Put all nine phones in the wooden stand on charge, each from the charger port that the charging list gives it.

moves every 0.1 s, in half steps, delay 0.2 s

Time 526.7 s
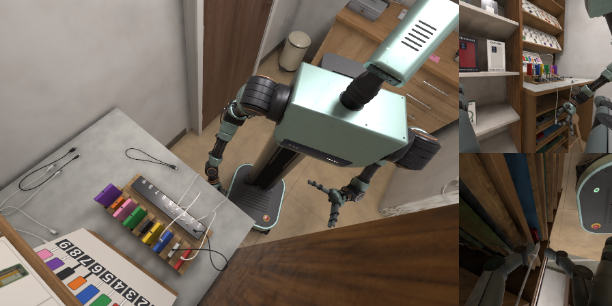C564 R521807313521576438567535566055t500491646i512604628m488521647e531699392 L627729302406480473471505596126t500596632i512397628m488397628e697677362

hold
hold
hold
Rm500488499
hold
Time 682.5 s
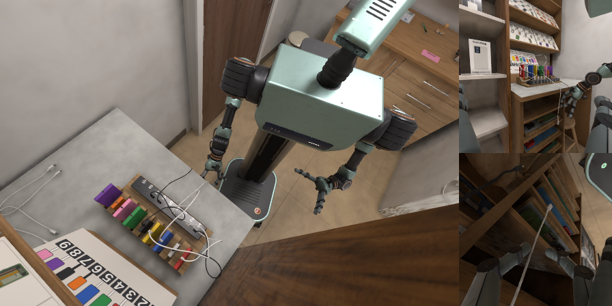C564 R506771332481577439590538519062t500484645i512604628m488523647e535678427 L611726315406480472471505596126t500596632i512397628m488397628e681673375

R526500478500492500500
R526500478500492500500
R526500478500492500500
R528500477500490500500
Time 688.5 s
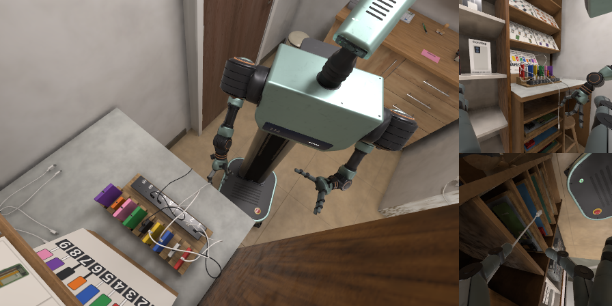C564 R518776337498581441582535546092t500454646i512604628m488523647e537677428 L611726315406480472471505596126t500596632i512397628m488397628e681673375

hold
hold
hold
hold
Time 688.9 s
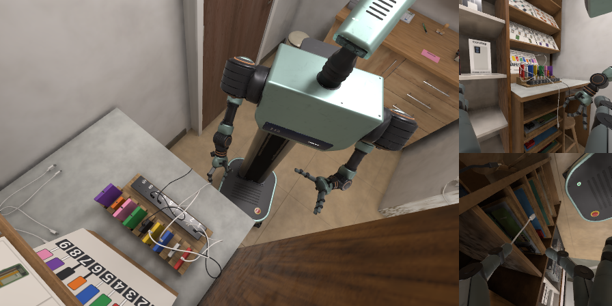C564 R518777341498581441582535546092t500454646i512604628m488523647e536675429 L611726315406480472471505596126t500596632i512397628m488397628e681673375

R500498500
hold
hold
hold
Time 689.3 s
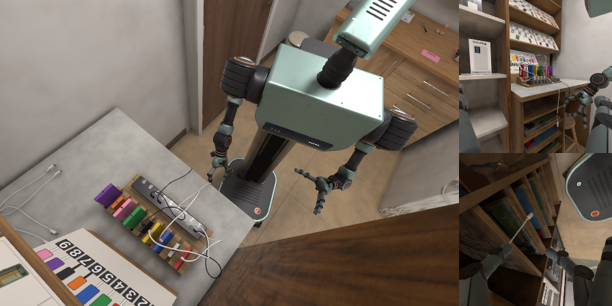C564 R518777341498581441582535546092t500454646i512604628m488523647e536675430 L611726315406480472471505596126t500596632i512397628m488397628e681673375

hold
hold
hold
hold
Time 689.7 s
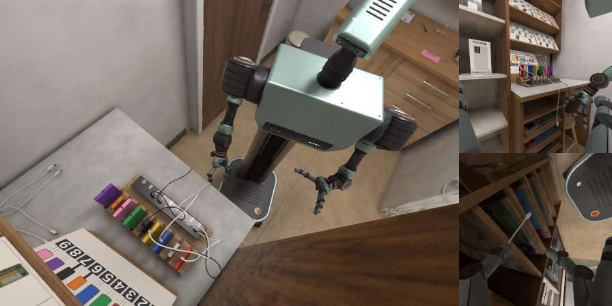C564 R519777341498581441582535546092t500454646i512604628m488523647e536675430 L611726315406480472471505596126t500596632i512397628m488397628e681673375

hold
R499500498
hold
hold
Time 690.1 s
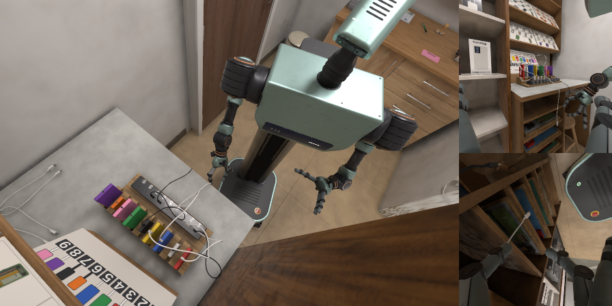C564 R519777341498581441582535546092t500454646i512604628m488523647e536675430 L611726315406480472471505596126t500596632i512397628m488397628e681673375

hold
hold
hold
hold
Rt500498500m500498500
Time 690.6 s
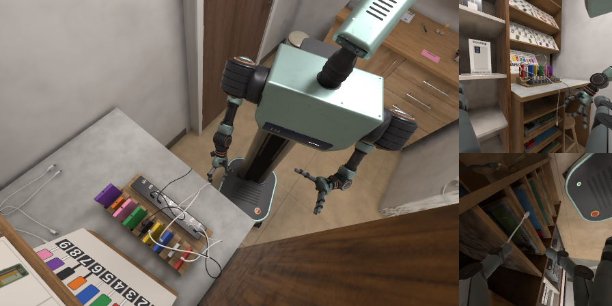C564 R518777341498581441582535546092t500454646i512604628m488523647e536675430 L611726315406480472471505596126t500596632i512397628m488397628e681673375

Rt500518500
Rt500518502
Rt500518501
Rt500517500
Rt500518499
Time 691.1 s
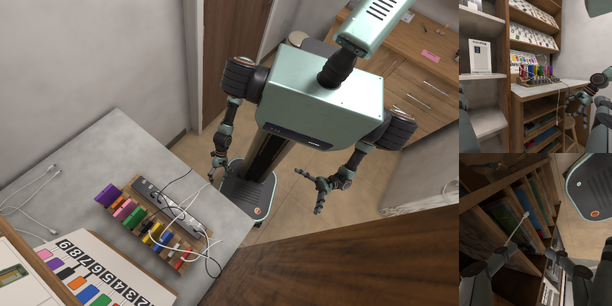C564 R518777341498581441582535546079t500466647i512604628m488522647e536675430 L611726315406480472471505596126t500596632i512397628m488397628e681673375

Rt500516498
hold
hold
hold
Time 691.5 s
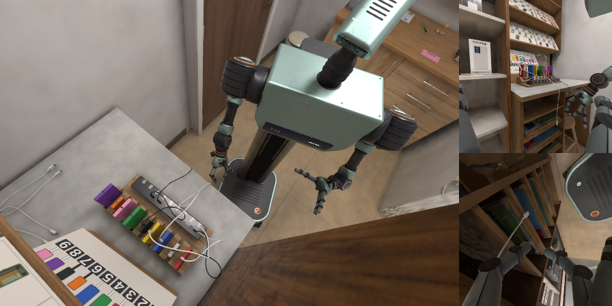C564 R518777341498581441582535546059t500486647i512604628m488521647e536675430 L611726315406480472471505596126t500596632i512397628m488397628e681673375

R503504503501512489500
R504508507502526477500
R505512512503538466500
R506514513505548459500
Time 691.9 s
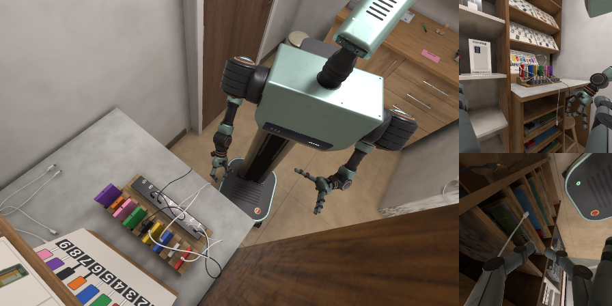C564 R519777341498581441583534545055t500491645i512604628m488521647e536675430 L611726315406480472471505596126t500596632i512397628m488397628e681673375

R507514515505554456500
R507514515504554455500
R507514515506556454500
R506514513507556455500
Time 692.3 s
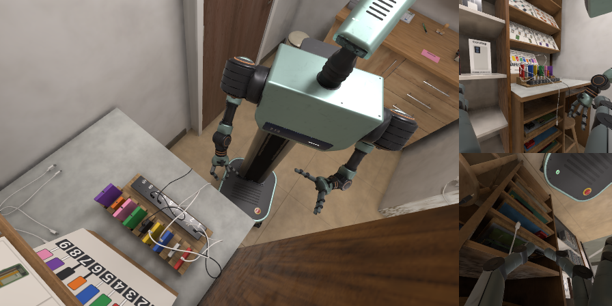C564 R520781344503583444599505512055t500491645i512604628m488521647e535675430 L611726315406480472471505596126t500596632i512397628m488397628e681673375

R506514513507556455500
R506512511508556457500
R506512511508556457500
R506512511510558455500
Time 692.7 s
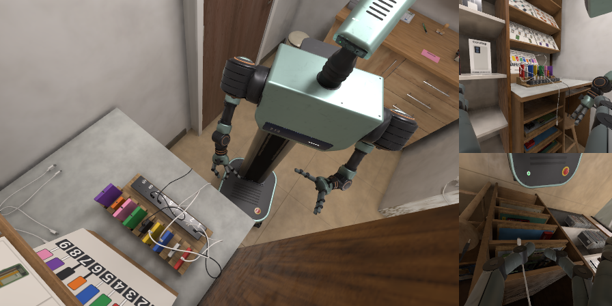C564 R522783347507583445593475474055t500491645i512604628m488521647e533676430 L611726315406480472471505596126t500596632i512397628m488397628e681673375

R503510510511556457500
R502510509510556458500
R502510509510558458500
R502510506511558457500
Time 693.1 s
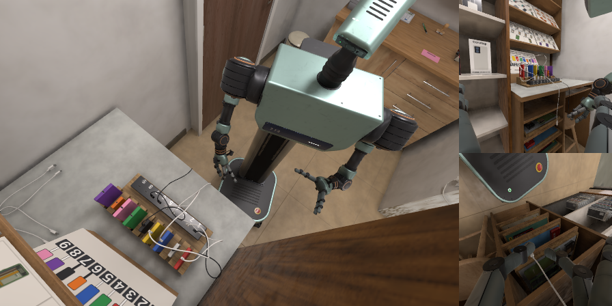C564 R524786350512584447557450434055t500491645i512604628m488521647e532676429 L611726315406480472471505596126t500596632i512397628m488397628e681673375

R502510506511558457500
R501508504510556458500
R500508503511556457500
R498508501512556459500
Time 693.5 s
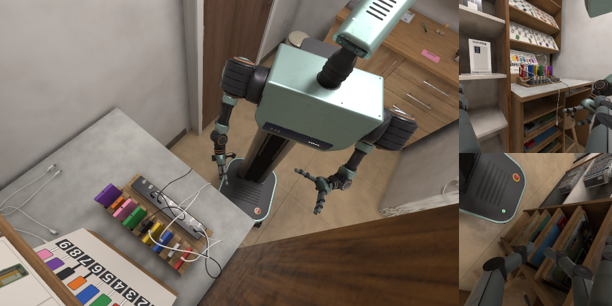C564 R524789352515583447506446416055t500491645i512604628m488521647e531677429 L611726315406480472471505596126t500596632i512397628m488397628e681673375

R498508501512558459500
R498508501512558459500
R497506500512556459500
R496506498512558459500
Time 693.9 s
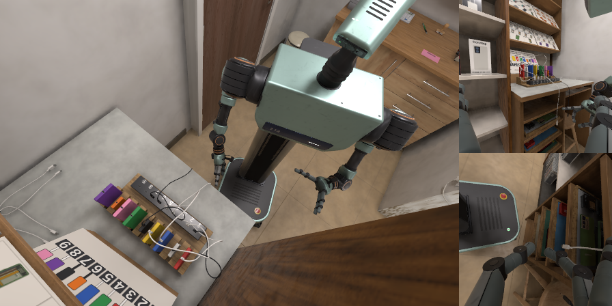C564 R524790352518583447460457419055t500491645i512604628m488521647e529678428 L611726315406480472471505596126t500596632i512397628m488397628e681673375

R495506497512556459500
R495506497512556459500
R495506497512556459500
R496504495514556457500
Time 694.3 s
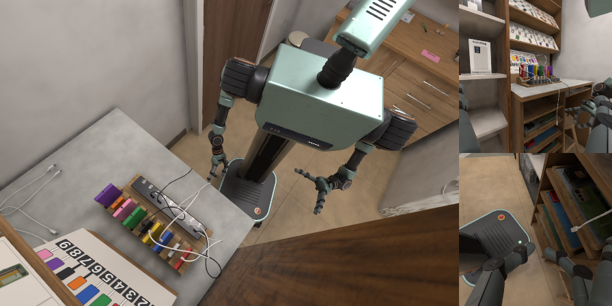C564 R524792352521581446419483444055t500491645i512604628m488521647e527680427 L611726315406480472471505596126t500596632i512397628m488397628e681673375

R495504494514556457500
R493504495514558457500
R492504496514556457500
R493506498514556457500
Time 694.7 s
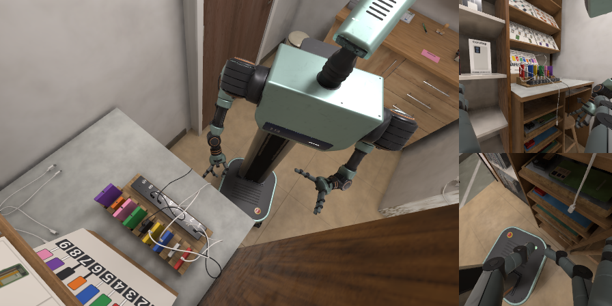C564 R523793352523580444403516482055t500491645i512604628m488521647e525681426 L611726315406480472471505596126t500596632i512397628m488397628e681673375

R493506495514556457500
R492504496515554456500
R492504496514554454500
R493504498514554457500
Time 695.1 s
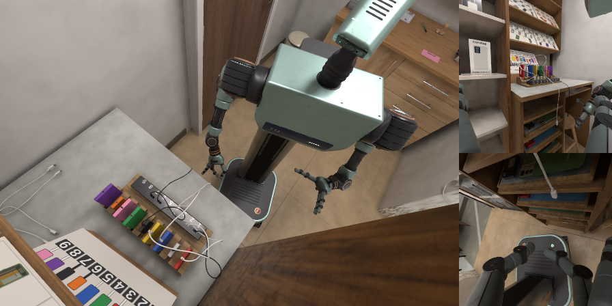C564 R521794351524577442418549531055t500491645i512604628m488521647e523682424 L611726315406480472471505596126t500596632i512397628m488397628e681673375

R492506499515556456500
R490506498517556455500
R489504496517554455500
R488504495515554456500
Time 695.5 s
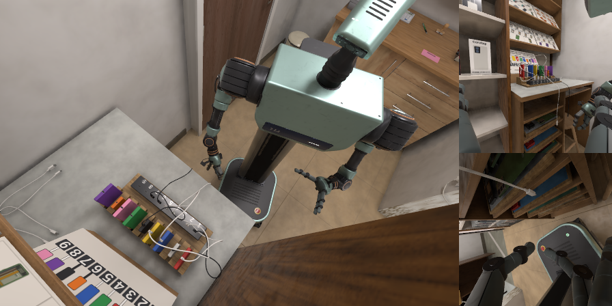C564 R520796350525575439459565564055t500491645i512604628m488521647e522683423 L611726315406480472471505596126t500596632i512397628m488397628e681673375

R486506496515554456500
R488506495515552456500
R484508490516552453500
R479510481516554453500
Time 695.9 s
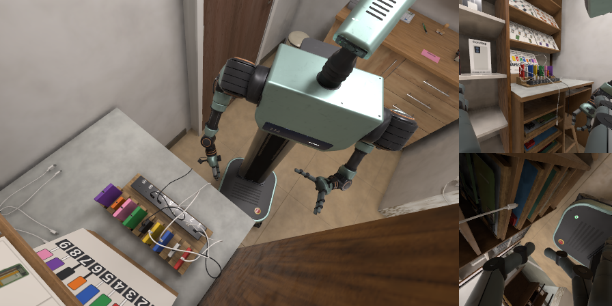C564 R517797350526574438511562578055t500491645i512604628m488521647e520685422 L611726315406480472471505596126t500596632i512397628m488397628e681673375

R471510465514548460500
R464512447513542466500
R465508446509524480500
R473504452504510492500
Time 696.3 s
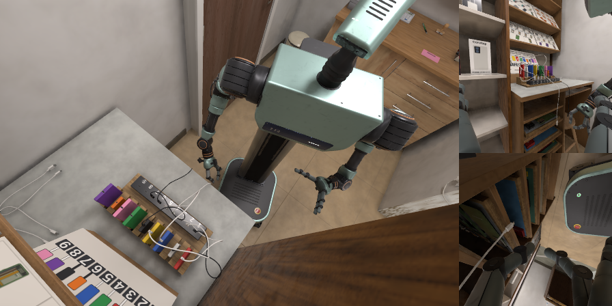C564 R514798347526572436554545572055t500491645i512604628m488521647e517688417 L611726315406480472471505596126t500596632i512397628m488397628e681673375

R485500473
R495500491
hold
hold
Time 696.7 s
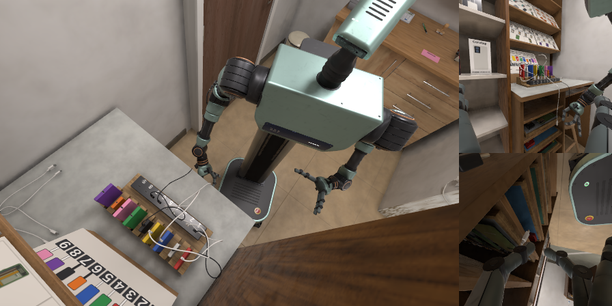C564 R507800336525572435570533564055t500491645i512604628m488521647e514692411 L611726315406480472471505596126t500596632i512397628m488397628e681673375

hold
hold
R492510491500502500500
R486520480500504500500
R485522476500504500500
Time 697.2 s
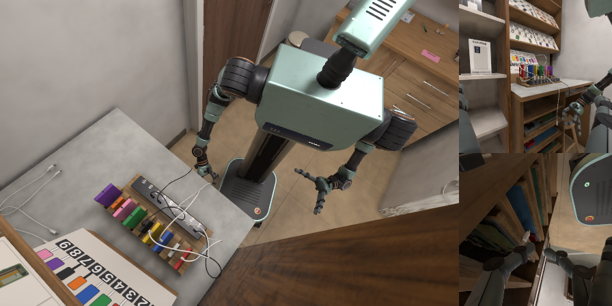C564 R507800336525572435569533564055t500491645i512604628m488521647e514692411 L611726315406480472471505596126t500596632i512397628m488397628e681673375

R486522477500504500500
R492516478
R496512477
R501508479
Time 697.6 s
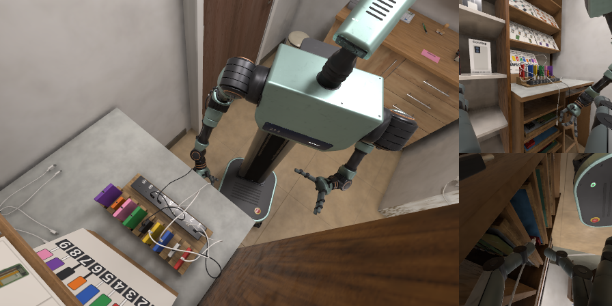C564 R504805331523572434571534562055t500491645i512604628m488521647e513695405 L611726315406480472471505596126t500596632i512397628m488397628e681673375

R503508482
R504506483
R504504486
R502500490
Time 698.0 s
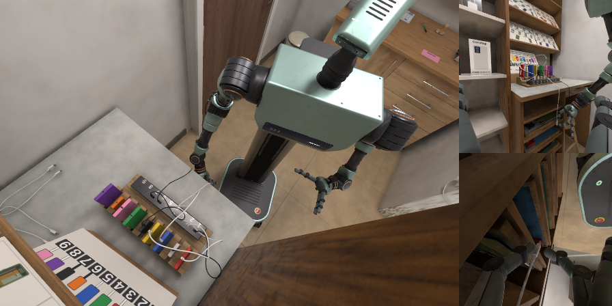C564 R504807327523572434571534561055t500491645i512604628m488521647e513697400 L611726315406480472471505596126t500596632i512397628m488397628e681673375

Rt500499501
Rt500497502
Rt500496502
Rt500495503
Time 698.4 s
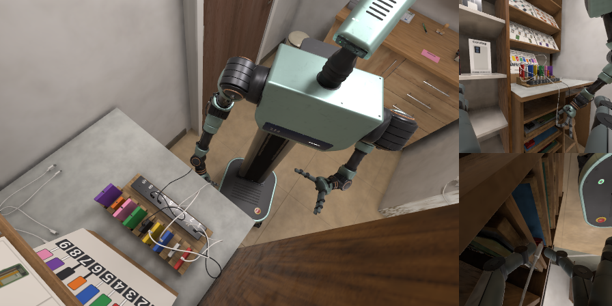C564 R504807325523572434571533561053t500492645i512604628m488521647e513698399 L611726315406480472471505596126t500596632i512397628m488397628e681673375

R500500497t500494502
R502498496t500493502
Rt500493501
hold
Rt500499500
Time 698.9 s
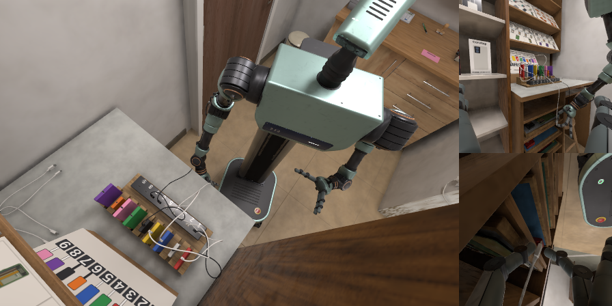C564 R505807325523572434571533561054t500491645i512604628m488521647e514698399 L611726315406480472471505596126t500596632i512397628m488397628e681673375

Rt500503499
R499500498m500492500
Rt500503500m500487499
Rm500487498
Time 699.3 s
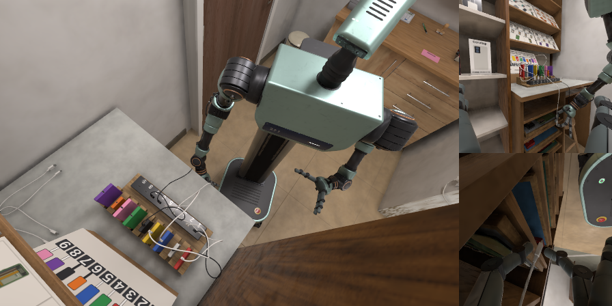C564 R505807325523572434571534561057t500488646i512604628m488521647e514698399 L611726315406480472471505596126t500596632i512397628m488397628e681673375

Rt500501500m500489497
Rm500493498
Rt500501499m500490496
Rt500503499m500487495
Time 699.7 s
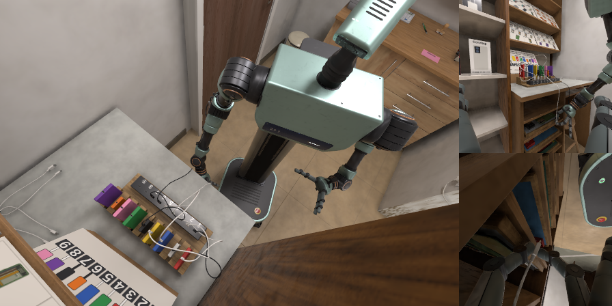C564 R504807324523572434571534561049t500490646i512604628m488509646e514698399 L611726315406480472471505596126t500596632i512397628m488397628e681673375

Rt500505498m500485494
Rt500508496m500485493
Rt500512494m500485493
Rt500514492m500485492
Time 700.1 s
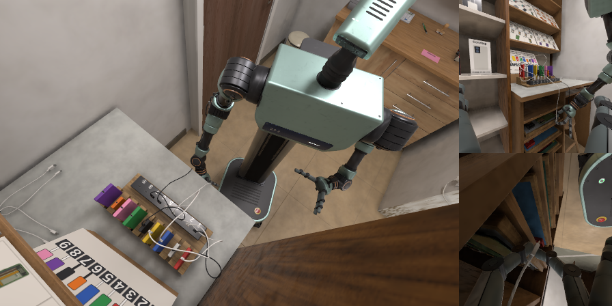C564 R505807325523572434571534561048t500489646i512604628m488505645e514698399 L611726315406480472471505596126t500596632i512397628m488397628e681673375

hold
hold
hold
Rt500501501m500493495
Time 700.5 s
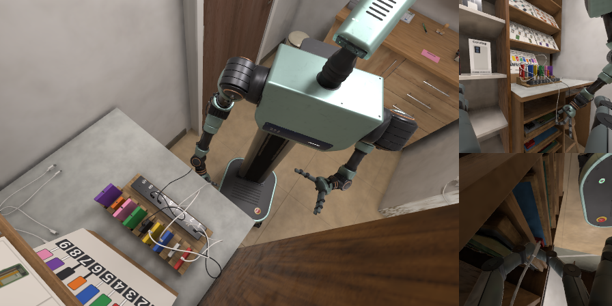C564 R504807325523572434571534561046t500491644i512604628m488505645e514698399 L611726315406480472471505596126t500596632i512397628m488397628e681673375

Rt500503500m500489493
Rt500506499
Rt500511496
Rt500515492
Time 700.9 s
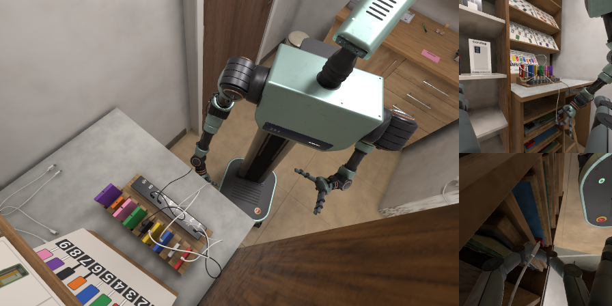C564 R505807325523572434571534561048t500489646i512604628m488505644e514698399 L611726315406480472471505596126t500596632i512397628m488397628e681673375

Rt500515492
hold
hold
hold
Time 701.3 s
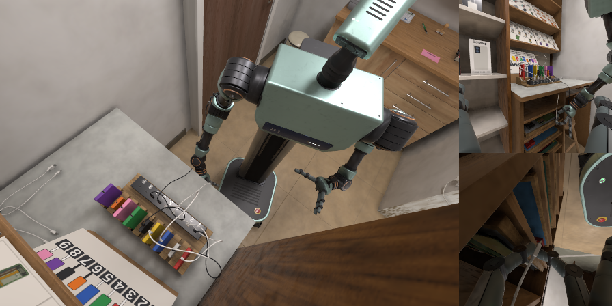C564 R504807324523572434571534561046t500493644i512604628m488507645e514698399 L611726315406480472471505596126t500596632i512397628m488397628e681673375

hold
R508484516498496501500
R518468534498492501500
R528456555495480504500
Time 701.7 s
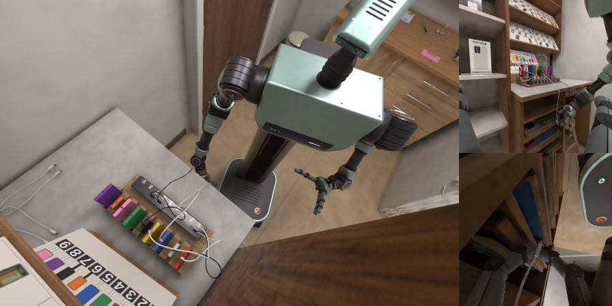C564 R505807325523572434571534561045t500494644i512604628m488508645e514698399 L611726315406480472471505596126t500596632i512397628m488397628e681673375

R535446570492468506500
R540442576488460507500
R543436574484454506500
R544432565480452504500
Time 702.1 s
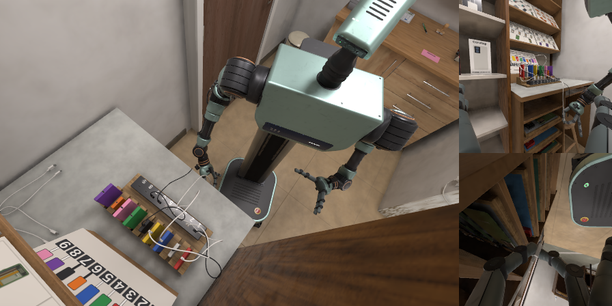C564 R512797338532570437558539572045t500494644i512604628m488508645e514691412 L611726315406480472471505596126t500596632i512397628m488397628e681673375

R544426562474448503500
R542420554470446501500
R538414546467444501500
R534412534463446499500
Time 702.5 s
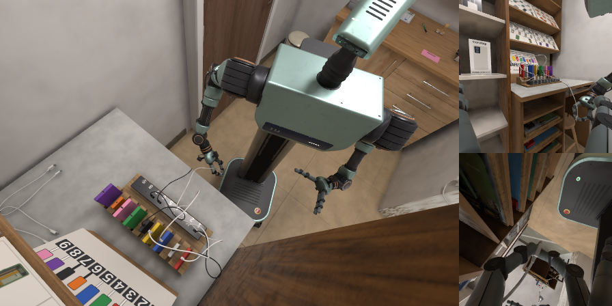C564 R522781353552562441527553580045t500494644i512604628m488508645e510680425 L611726315406480472471505596126t500596632i512397628m488397628e681673375

R533408524459444498500
R529406513458446496500
R524402504456446495500
R518402493456446495500
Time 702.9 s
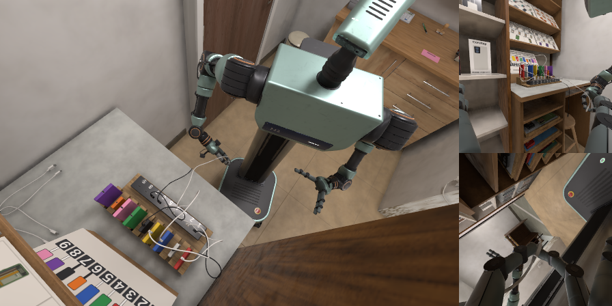C564 R530762360574548452495574567045t500494644i512604628m488508645e502670432 L611726315406480472471505596126t500596632i512397628m488397628e681673375

R511404485459446495500
R503404479459444495500
R498404476463442497500
R491408474467440501500
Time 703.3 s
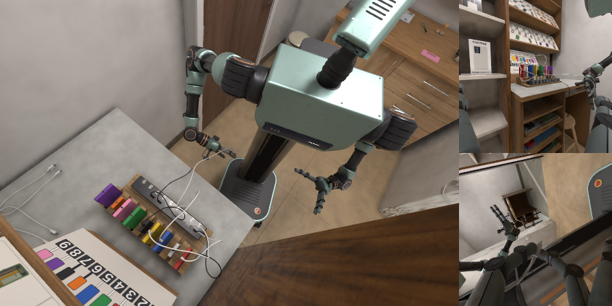C564 R534740359591533474477591535045t500494644i512604628m488508645e489665430 L611726315406480472471505596126t500596632i512397628m488397628e681673375

R481412474472438507500
R467420473478440518500
R454428470486444527500
R436434467494452536500
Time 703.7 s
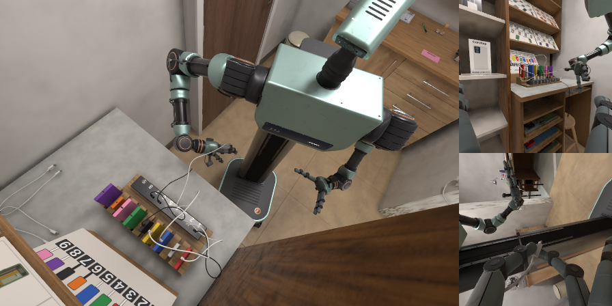C564 R532723355594533505467594503045t500494644i512604628m488508645e473662420 L611726315406480472471505596126t500596632i512397628m488397628e681673375

R422444466501462546500
R414452462507478552500
R413458458509494552500
R413460458512506549500
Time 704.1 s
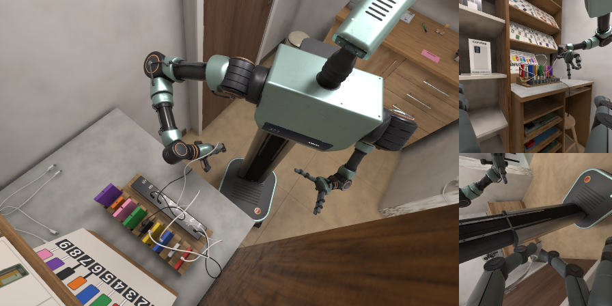C564 R515708348571561536441579482045t500494644i512604628m488508645e456655403 L611726315406480472471505596126t500596632i512397628m488397628e681673375

R416462458513516547500
R416460455513528544500
R417456450513538541500
R421456446511546535500
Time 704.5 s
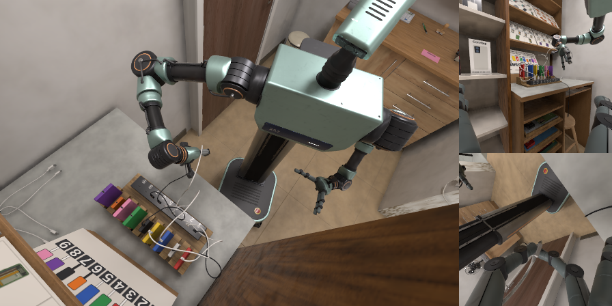C564 R495700339547579539415553493045t500494644i512604628m488508645e449648393 L611726315406480472471505596126t500596632i512397628m488397628e681673375

R427458444507554530500
R431462443506560523500
R438466437503564513500
R441472432498566504500
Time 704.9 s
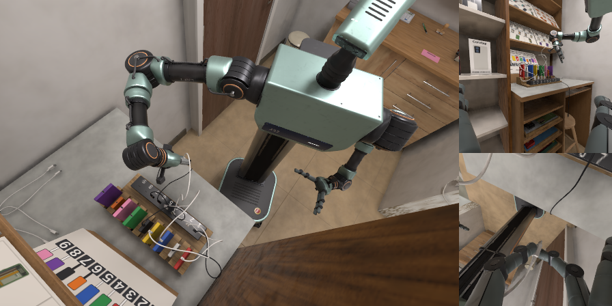C564 R478690327538588530409529531045t500494644i512604628m488508645e446643388 L611726315406480472471505596126t500596632i512397628m488397628e681673375

R444480430496566498500
R444484427494566492500
R443488425491564489500
R436492426490564485500
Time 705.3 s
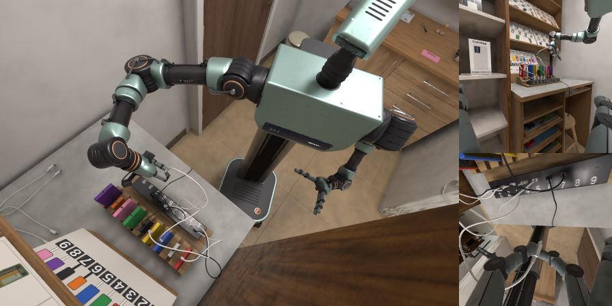C564 R464685311547588508435528571045t500494644i512604628m488508645e446644385 L611726315406480472471505596126t500596632i512397628m488397628e681673375

R431498427489562483500
R426506429489558483500
R427514434490552485500
R438534437493540488500
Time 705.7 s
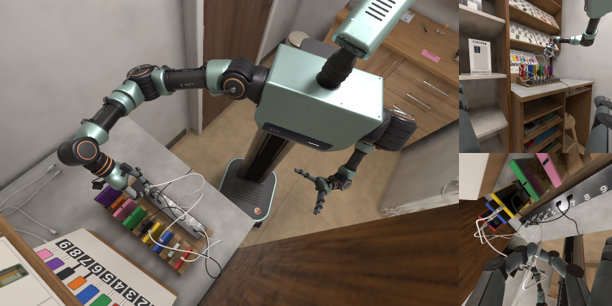C564 R450684294553581477479539589045t500494644i512604628m488508645e447650381 L611726315406480472471505596126t500596632i512397628m488397628e681673375

R453552443495526491500
R478556461499512496500
R495550481
R503528497
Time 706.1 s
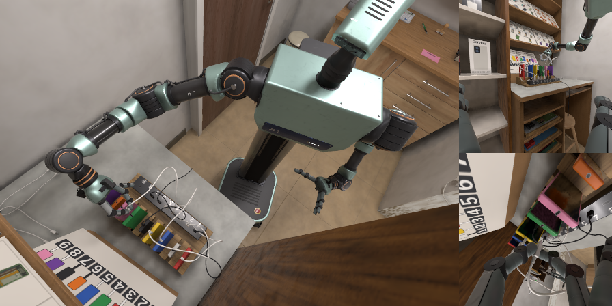C564 R437692281553575460506544590045t500494644i512604628m488508645e451660370 L611726315406480472471505596126t500596632i512397628m488397628e681673375

hold
hold
hold
hold
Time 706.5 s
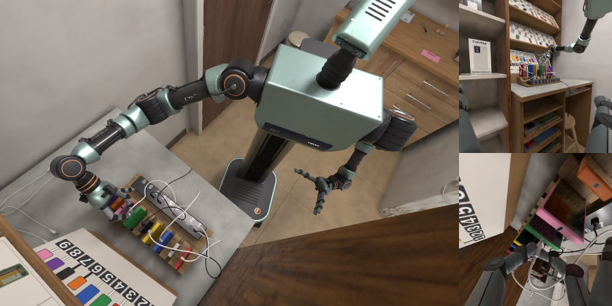C564 R437698280553575460506544590045t500494644i512604628m488508645e453664367 L611726314406480472471505596126t500596632i512397628m488397628e681673375

hold
R503496500
R504494502
hold
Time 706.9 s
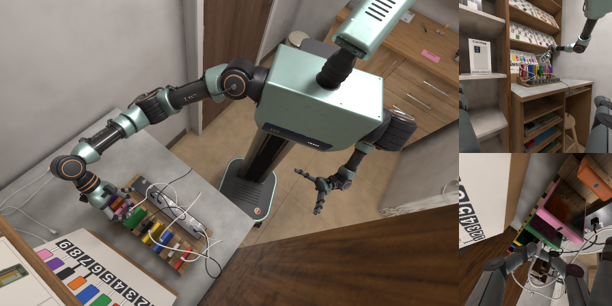C564 R437698280552575460506544590045t500494644i512604628m488508645e453664367 L611726314406480472471505596126t500596632i512397628m488397628e681673375

hold
hold
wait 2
R501498502502500499500
R500500500505498496500
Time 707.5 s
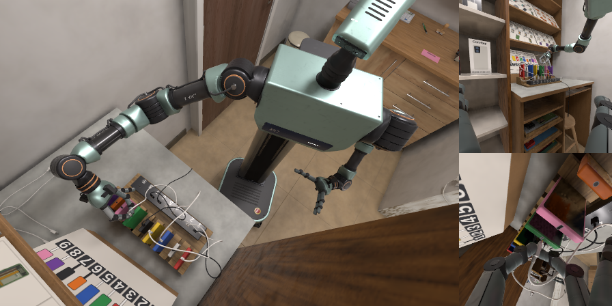C564 R437697280552575460506544590045t500494644i512604628m488508645e453664367 L611726314406480472471505596126t500596632i512397628m488397628e681673375

R500502497506494492500
R501504494508492491500
R502502496508492491500
hold
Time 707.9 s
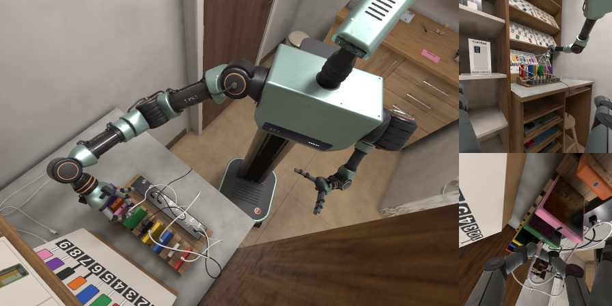C564 R437698280557574464506540591045t500494644i512604628m488508645e454665363 L611726315406480472471505596126t500596632i512397628m488397628e681673375

R503498500
hold
hold
hold
